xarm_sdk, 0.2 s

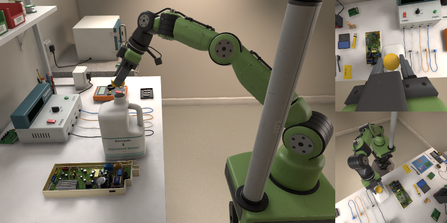R 313 548 336, -5 54 -84, 100 9 0, 46. Camera -513 407 727, 84 -3 -54, -4 -100 0
arm.set_servo_cartesian([313.2, 548.0, 336.2, 179.8, -32.8, 95.5])
arm.set_gripper_position(419)

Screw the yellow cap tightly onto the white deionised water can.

arm.set_servo_cartesian([313.8, 547.7, 327.9, 179.9, -32.7, 98.4])
arm.set_gripper_position(329)
